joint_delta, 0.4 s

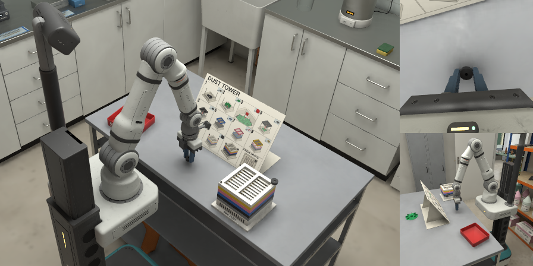R joints 5 21 140 1 19 0, 398 -29 883, 1 0 -100, -10 -99 0, 27. Torso joints 512. Base. Camera -685 -1038 2283, 57 50 -65, 70 -72 6

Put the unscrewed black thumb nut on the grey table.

R501527498502477496492 B500500500
